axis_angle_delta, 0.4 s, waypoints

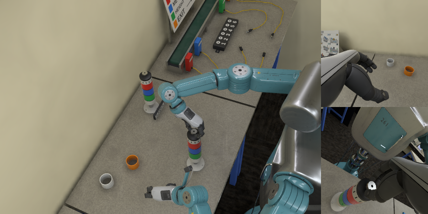R 452 10 275, 0 1 -100, -98 19 0, 21, tips 16 27 125, 21 63 125, 4 63 124. L 470 281 256, 33 -47 -82, -81 -58 0, 65, tips 15 -7 124, 21 -87 125, 4 -87 125. Base. Camera 85 775 1554, 34 -51 -79, -89 -44 -10

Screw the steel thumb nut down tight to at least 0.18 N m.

right position: 0.1 0.1 0.0; rotation: -0.01 -0.01 -1.00 46.0; gripper: 0.4; thumb: 0.1 1.5 -0.4; index: -0.1 -0.9 -0.3; middle: 0.0 -0.2 0.0
left position: 0.0 0.0 0.0; rotation: 0.48 0.12 -0.87 0.6; gripper: 6.5; thumb: 0.0 0.1 0.0; index: 0.0 0.0 0.0; middle: 0.0 0.0 0.0
base: 0.0 0.0 0.0
